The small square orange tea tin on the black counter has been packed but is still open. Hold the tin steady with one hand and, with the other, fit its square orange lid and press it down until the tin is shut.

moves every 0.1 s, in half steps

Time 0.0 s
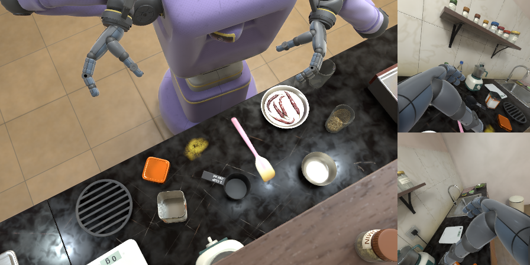C570 R453661340537548421409502458083t517489604i526592607m507592607e389661400 L556686366423551461459507591083t517511604i526408607m507408607e631719421

R501498503 L501498503
Lt500502499i500498499m500498499
Lt500508497i500492496m500492496
Lt499514492i500485491m500485491
Lt498516489i500484489m500484489
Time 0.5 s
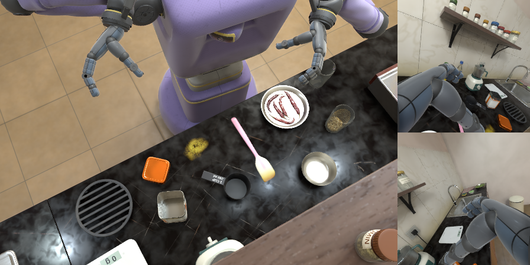C570 R453662340537548421409502458083t517489604i526592607m507592607e389661400 L556686366423551461459507591083t516520600i526398601m507398601e631719421

Lt499513490i500486490m500489492
Lt499508493i500492493m500492493
Lt500504496
hold
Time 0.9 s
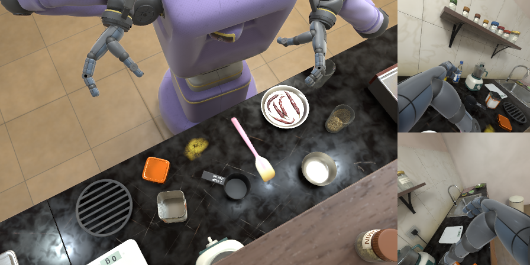C570 R453662340537548421409502458083t517489604i526592607m507592607e389661400 L556686366423551461459507591083t515531591i526388593m507388593e631719421

hold
Rt500498499i500502499m500502499
Rt500492497i500508496m500508496 Lt501500500
Rt499486492i500515491m500515491
Rt500483488i500518487m500517488 Lt501500499
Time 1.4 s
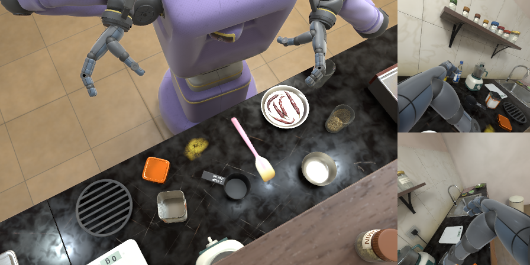C570 R453662340537548421409502458083t517483602i526599603m507599603e389661400 L556686366423551461459507591083t516531591i526387592m507387592e631719421

Rt499487489i500514489m500513490
Rm500508493
Rt500497496
Rt501498498
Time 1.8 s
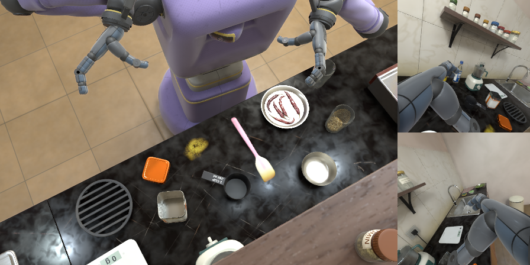C570 R453662340537548421409502458083t516469590i526613592m507613592e389661400 L556686366423551461459507591083t517531590i526387592m507387592e631719421

Rt501499499
hold
R497500498502500501500
R492506493503498502500
R488516486506496506500
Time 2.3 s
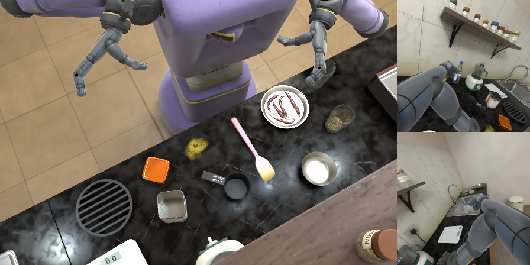C570 R452663338538550422409502458083t517469590i526613592m507613592e389662400 L556686366423551461459507591083t517531590i526387592m507387592e631719421

R482524480509496508500e490520497
R479530476514494508500e489524498
R477538472514492511500e489532496
R477550465516490512500e487540490
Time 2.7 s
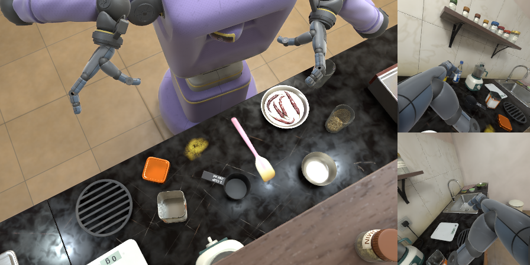C570 R448672332537561430412500453083t517469590i526613592m507613592e386668399 L556686366423551461459507591083t517531590i526387592m507387592e631719421

R478558463518488513500e489544487
R479566464519484516500e488548488
R484576465520480517500e492552486
R490582466522478518500e495554481
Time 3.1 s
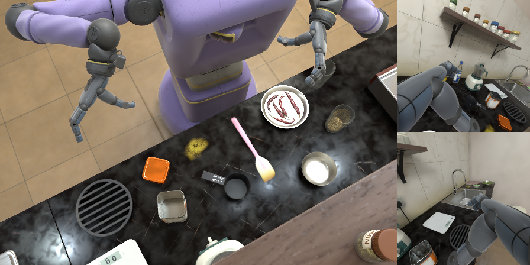C570 R444688324538575446419498441083t517469590i526613592m507613592e384680396 L556686366423551461459507591083t517531590i526387592m507387592e631719421

R496588467521474519500e499558478
R502594469520472521500e501556479
R512594477518470520500e503550479
R517596482518468520500e507552481 Le498504496
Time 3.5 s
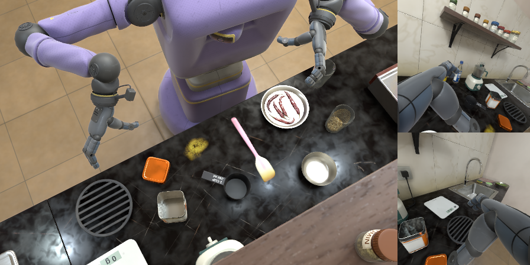C570 R445710318535587466435497424083t517469590i526613592m507613592e384693391 L556686365423551461459507591083t517531590i526387592m507387592e631719421

R523592485517466519500e511550478
R528586491515466518500
R532582498513466517500
R533574499511468516500e515546479
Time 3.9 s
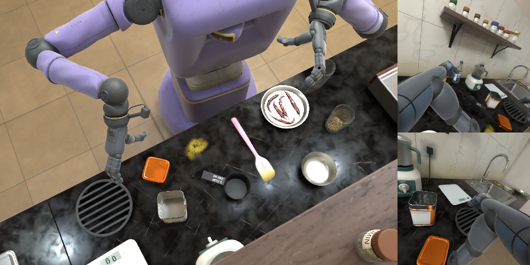C570 R452729316530594485457499410083t517469590i526613592m507613592e386703387 L556686366423551461459507591083t517531590i526387592m507387592e631719421

R531564502508472514500e517536480
R527550505505476512500e514532485
R525540505504480509500e513528487
R519528504502484508500e513522487
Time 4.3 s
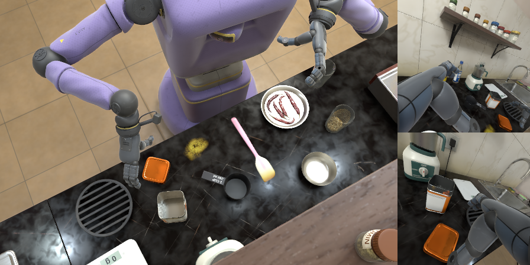C570 R457740317523597493473500404083t517469590i526613592m507613592e389709384 L556686366423551461459507591083t517531590i526387592m507387592e631719421

R511516504501490505500e511516490
R505504503e506508494
hold
R499496502500500500500
hold
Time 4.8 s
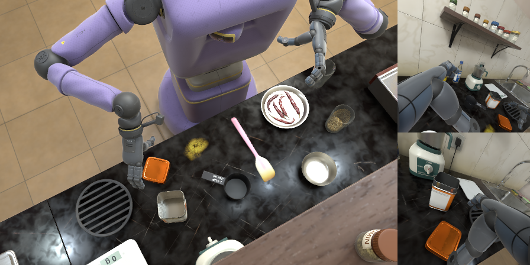C570 R458742317522597495477500403083t517469590i526613592m507613592e390711383 L556686366423551461459507591083t517531590i526387592m507387592e631719421

hold
hold
hold
R501494505
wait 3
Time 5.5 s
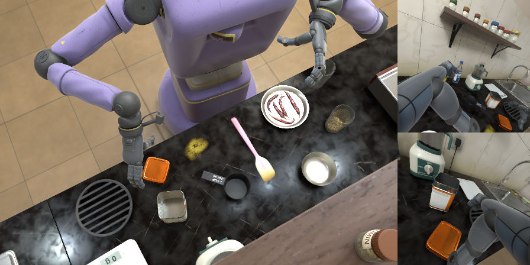C570 R458741317522597495477500403083t517469590i526613592m507613592e390711383 L556686366423551461459507591083t517531590i526387592m507387592e631719421

R500508504t500506506i500488509m500488509
R500520504t500511509
R503536502i500488509m500488509
R506550501t500508505i500495503m500495503
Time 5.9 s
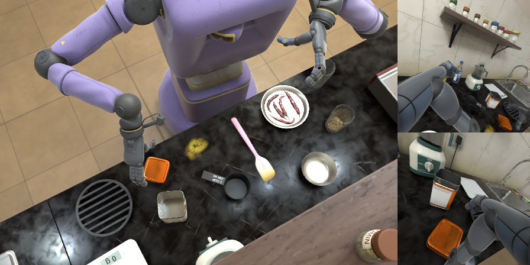C570 R459746317522597495477500403083t517477597i526602600m507602600e390711383 L556686366423551461459507591083t517531590i526387592m507387592e631719421

R511556502t500504503i500497502m500497502
R512554500t500500501i500497501
R512546500t500506502i500487504m500493503
R507534500t500497498i500500501m500500501
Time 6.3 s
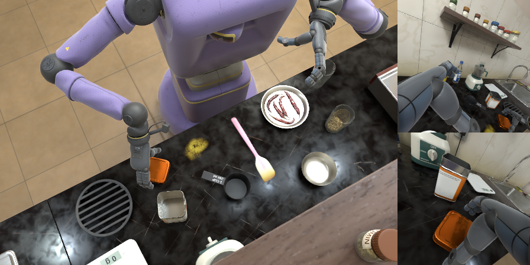C570 R461758317522597495476500403083t517482601i526597603m507597603e392717383 L556686365423551461459507591083t517531590i526387592m507387592e631719421

R506520501t500503501i500499501m500500501
R503510502t500498499i500505498m500505498
Rt501500500
Rt500499500i500502499m500502499
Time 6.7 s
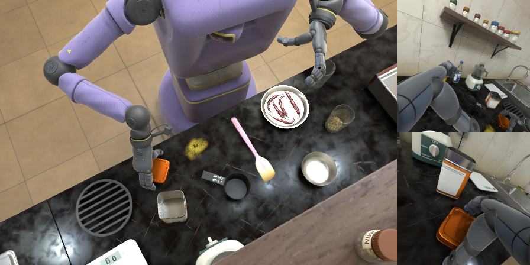C570 R462762317522597495477500403083t517482600i526599603m507599603e392719383 L556686366423551461459507591083t517531590i526387592m507387592e631719421

hold
hold
Rt500504502i500494503m500494503
Rt500514505i500488504m500488504
Ri500488504m500488504
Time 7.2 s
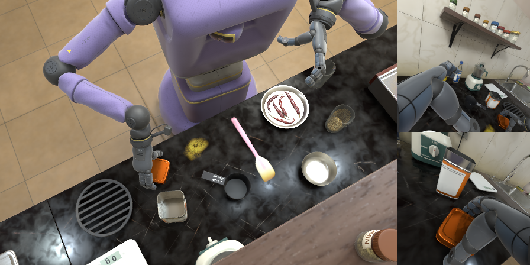C570 R462761316522597494476499403083t517489604i526594605m507594605e392719383 L556686366423551461459507591083t517531590i526387592m507387592e631719421

Rt500511503i500489502m500489502
hold
Rt500495499i500497501m500497501
Rt500507501i500488502m500494502
